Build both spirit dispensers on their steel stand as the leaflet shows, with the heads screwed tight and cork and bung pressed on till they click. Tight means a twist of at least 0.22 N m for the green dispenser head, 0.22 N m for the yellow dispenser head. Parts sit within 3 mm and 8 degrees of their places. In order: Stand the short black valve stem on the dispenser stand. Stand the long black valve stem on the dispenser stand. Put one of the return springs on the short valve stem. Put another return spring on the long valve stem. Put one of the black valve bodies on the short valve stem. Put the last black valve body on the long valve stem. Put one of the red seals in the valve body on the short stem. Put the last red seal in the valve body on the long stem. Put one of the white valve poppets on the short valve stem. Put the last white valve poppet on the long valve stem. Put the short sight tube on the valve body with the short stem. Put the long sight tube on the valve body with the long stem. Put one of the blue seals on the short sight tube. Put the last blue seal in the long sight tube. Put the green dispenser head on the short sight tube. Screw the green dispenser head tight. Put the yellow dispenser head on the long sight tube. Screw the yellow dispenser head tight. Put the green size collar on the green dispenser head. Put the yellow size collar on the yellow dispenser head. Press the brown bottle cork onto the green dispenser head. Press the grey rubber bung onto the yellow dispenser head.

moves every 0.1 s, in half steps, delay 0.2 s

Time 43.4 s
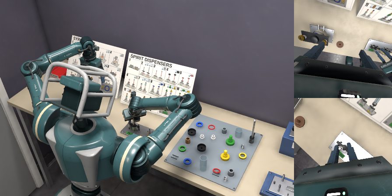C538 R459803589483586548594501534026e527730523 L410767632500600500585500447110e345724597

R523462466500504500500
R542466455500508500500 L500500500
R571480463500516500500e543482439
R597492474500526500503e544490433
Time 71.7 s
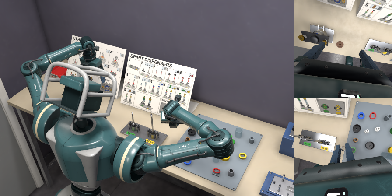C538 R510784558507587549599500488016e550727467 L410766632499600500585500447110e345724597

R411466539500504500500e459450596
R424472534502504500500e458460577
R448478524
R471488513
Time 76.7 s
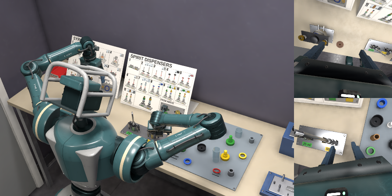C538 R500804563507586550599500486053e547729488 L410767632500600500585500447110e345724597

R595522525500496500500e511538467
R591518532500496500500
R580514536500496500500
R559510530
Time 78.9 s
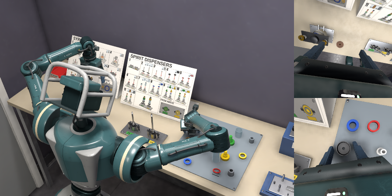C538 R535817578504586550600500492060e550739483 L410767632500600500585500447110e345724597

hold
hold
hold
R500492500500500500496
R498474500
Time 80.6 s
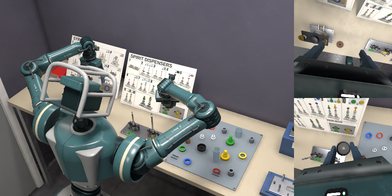C538 R505777587507587549599500487043e542718496 L410767632499600500585500447110e345724597

R394512491500502502500e452478556
R395516485500502502500
R396518479500502500500
R398518478500502500500
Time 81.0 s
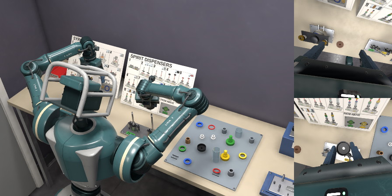C538 R481778587507587549599500485043e532711508 L410767632499600500585500447110e345724597

R414516483
R439512488500502500500
R467508493
R486502497
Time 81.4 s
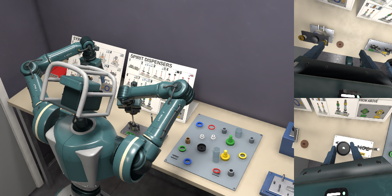C538 R461782582508587549599500484043e520709520 L410767632500600500585500447110e345724597

R498500500500500502500
hold
hold
R503500515
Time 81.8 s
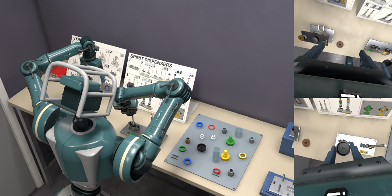C538 R458782582508587549599500483043e517709522 L410767632500600500585500447110e345724597

R506502530
R507506534e492504509
R506506530e490504508
R504504519500500500500
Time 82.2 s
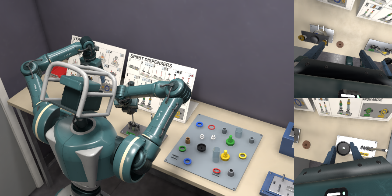C538 R459783586508587549599500483043e516710523 L410767632500600500585500447110e345724597

R502506509
R500508502
R500510500
R500512500
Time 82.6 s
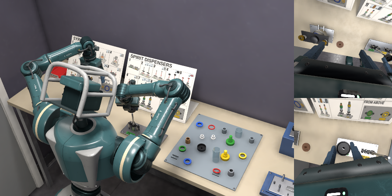C538 R460784590508587549599500483043e515711524 L410767632500600500585500447110e345724597

R500514500
R500516500
R500522500
R500536500
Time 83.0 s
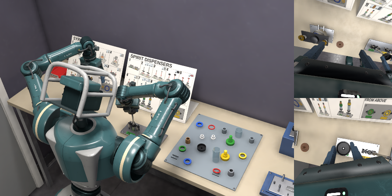C538 R460787590508587549599500483043e515712525 L410767632500600500585500447110e345724597

R500550498
R498556498
R498554500
R500536500
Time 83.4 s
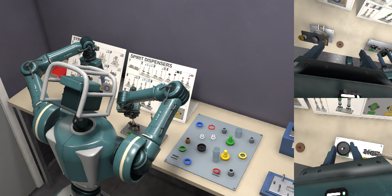C538 R460796589508587549599500483043e515716528 L410767632500600500585500447110e345724597

R500518500e495504505
R500506500
hold
hold
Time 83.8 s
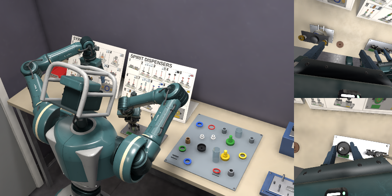C538 R460803590508587549599500483043e514721530 L410767632500600500585500447110e345724597

R500500498500500500513
hold
R500500500
hold
hold
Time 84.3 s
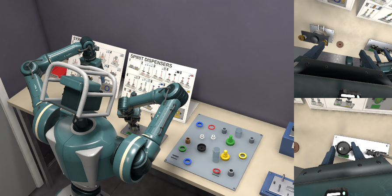C538 R460803589508587549599500483054e514720530 L410767632500600500585500447110e345724597

hold
R500486492
R496470481
R485464454
R477466430
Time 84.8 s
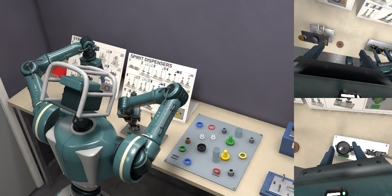C538 R460802589508587549599500483056e514720530 L410767632500600500585500447110e345724597

R481482423500498500500e501472484
R498498430e507480483
R538510444498498500500e537494469
R574518456498498500500e565504448
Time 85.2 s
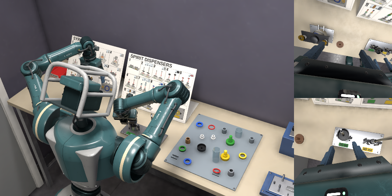C538 R456795576508587549599500484056e515714526 L410767632500600500585500447110e345724597

R594520460e582510429
R598518458500498500500e580514416
R600518459500496500500e576516403
R598520460500498500503
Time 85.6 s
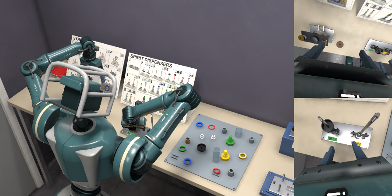C538 R469798565507587549599500485056e527714515 L410767632500600500585500447110e345724597

R598520460500498500500e572548382
R598518460e570574365
R600518461500498500500e551586355
R600520461e529584357
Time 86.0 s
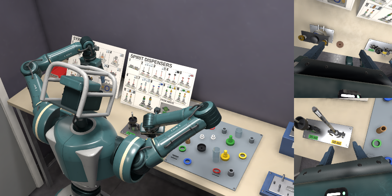C538 R491802556506587550599500487059e544720492 L410767632500600500585500447110e345724597

R600520459498498498500e509576363
R602518459
R602518461500498500500
R600518469500496500500
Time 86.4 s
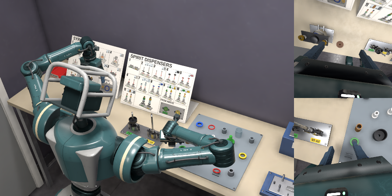C538 R513806547505587549599500489059e551738460 L410767632500600500585500447110e345724597

R597516493
R588512520500498498500
R563508533
R534502533
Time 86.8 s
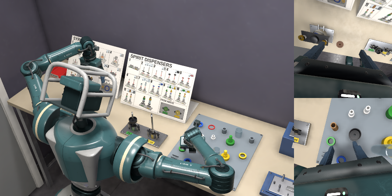C538 R535810541504587549600500491059e547744442 L410766632500600500585500447110e345724597

R515500519
hold
hold
hold
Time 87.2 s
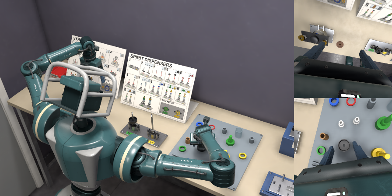C538 R545811547504587550600500491059e549743447 L410767632500600500585500447110e345724597

R501504506500498500500
R502510513
R502520513
R501524506
R500524502
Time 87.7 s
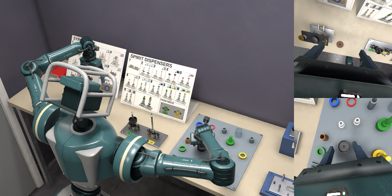C538 R545812549504587550600500492059e550743449 L410767632500600500585500447110e345724597

R502518500
R500510500
R500504500
hold
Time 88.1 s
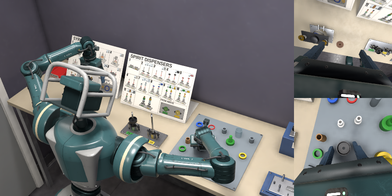C538 R545817550504587550600500492059e550744452 L410767632500600500585500447110e345724597

hold
R500502500500500500481
hold
hold
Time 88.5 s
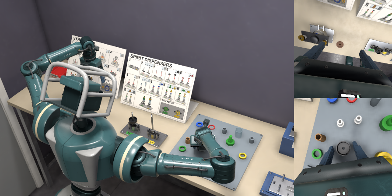C538 R545817550504587549600499492058e550744452 L410767632500600500585500447110e345724597

hold
R498492502
R498480502
R486464499502502500496
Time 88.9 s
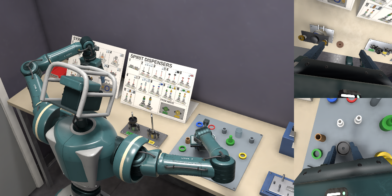C538 R545817550504587549600499492043e550744452 L410767632500600500585500447110e345724597

R464452497
R440448496500502500500
R422452493500502502500
R413454495500502502500
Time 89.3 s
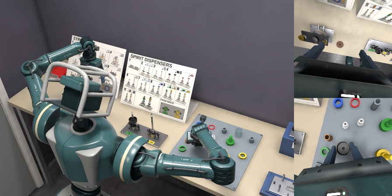C538 R540809549505587550600500491043e550743450 L410767632500600500585500447110e345724597

R413454499500502500500
R414454503500504500500e505470548
R415452509500504500500
R415450518
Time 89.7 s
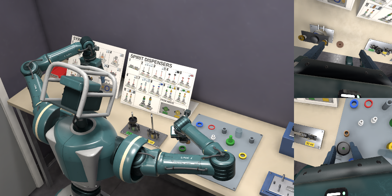C538 R521798548506587550599500489043e550740453 L410767632500600500585500447110e345724597

R418450524500502502500
R424450534500504500500e487446595
R428448543500504500500e476440599
R431448548e467444593
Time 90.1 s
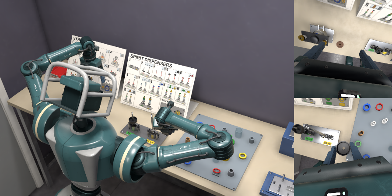C538 R502788552507587550599500486043e551732469 L410767632499600500585500447110e345724597

R437450551500502500500
R449458543
R464472529502502500500
R480484516
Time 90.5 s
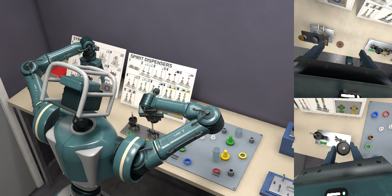C538 R488776563508587549599500484043e544719489 L410767632499600500585500447110e345724597

R493494507
hold
hold
R505502515498500500500
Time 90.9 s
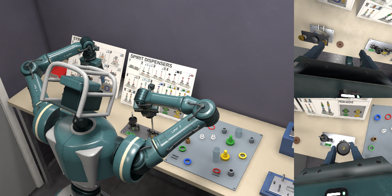C538 R484774566508586550599500483043e541716496 L410767632500600500585500447110e345724597

R508502530
R508504532
R507506528
R504508519500500500500
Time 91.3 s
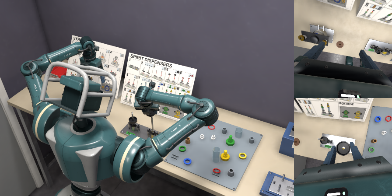C538 R485774570509587549599500483043e540717498 L410767632500600500585500447110e345724597

R502508509
R500508502
R500508500
R500510500
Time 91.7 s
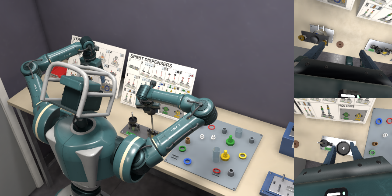C538 R486776574508587549599500483043e540718500 L410767632500600500585500447110e345724597

R500514500e500500502
R500518500e499502504
R500522500e501508504
R498538500e502516509
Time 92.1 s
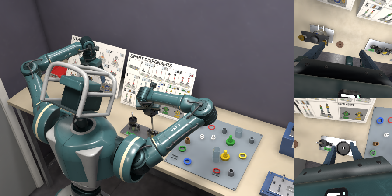C538 R486778574509587549599500483043e540719501 L410767632500600500585500447110e345724597

R500552500e501526515
R500564500e503530517
R500568500
R498566498
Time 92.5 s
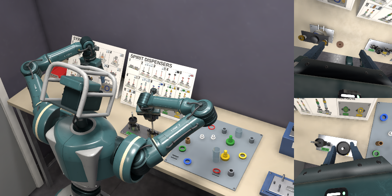C538 R486788574509587549599500483043e540722503 L410767632500600500585500447110e345724597

R498558498
R500538500
R500518500
R500506500
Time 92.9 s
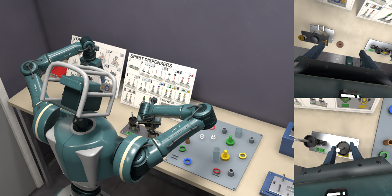C538 R485801574509587549599500483043e540730506 L410767632500600500585500447110e345724597

hold
hold
R500500500498500500513
hold
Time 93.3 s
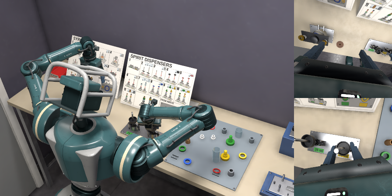C538 R485802574509587549599500483043e540732507 L410767632500600500585500447110e345724597

hold
hold
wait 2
R500486492
R500470482
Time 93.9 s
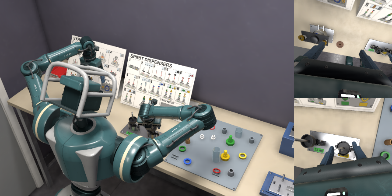C538 R485802574509587548599499483056e540731507 L410767632500600500585500447110e345724597

R501466465e510474471
R510474451e519478455
R539496449e532500433
R570518455500502502500e541518408
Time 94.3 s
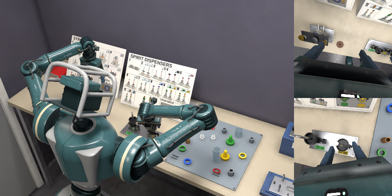C538 R485797570509587548599499483056e541728504 L410767632500600500585500447110e345724597

R590530467500504502500e536528403
R598532481500504500497e529530406
R602530500e517524424
R603526516500504500500
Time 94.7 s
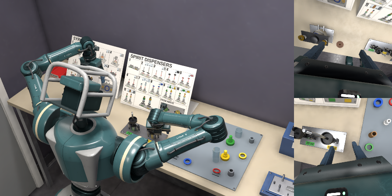C538 R499800560509587548598500482056e549731486 L410767632500600500585500447110e345724597

R602522529
R601522536500504498500
R597520546500504498500
R593518553500504500500e500504522
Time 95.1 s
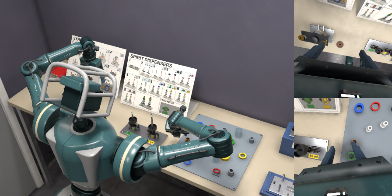C538 R521806562509587548598501480053e551736473 L410767632500600500585500447110e345724597

R593516555e497502534
R593514555500504498500e496506540
R591514557e495514548
R583514553502504498500e493514547
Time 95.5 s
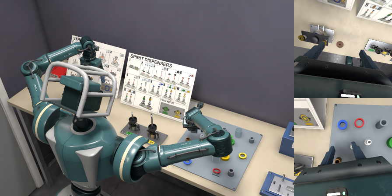C538 R543810573511587548597501477053e551737477 L410766632500600500585500447110e345724597

R563512541
R540506526
R518500514
R505500503
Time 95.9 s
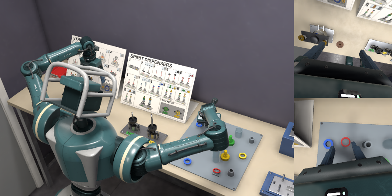C538 R560813584512587548597500475053e550740486 L410767632499600500585500447110e345724597

hold
hold
R500506508
R499512514
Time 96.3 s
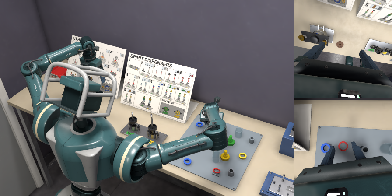C538 R563813586513587548597500475053e550741488 L410767632500600500585500447110e345724597

R498518512
R499524506
R501524504
R500518502
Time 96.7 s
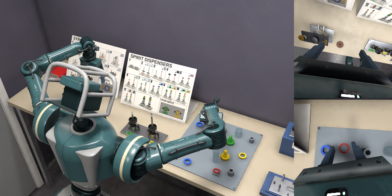C538 R563816588513587548597500475053e549742490 L410767632500600500585500447110e345724597

R500510500
hold
hold
hold
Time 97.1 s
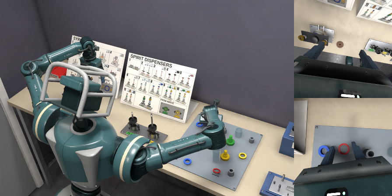C538 R563819588513587548597500475053e549744492 L410767632500600500585500447110e345724597

R500500500500500500472
hold
hold
hold
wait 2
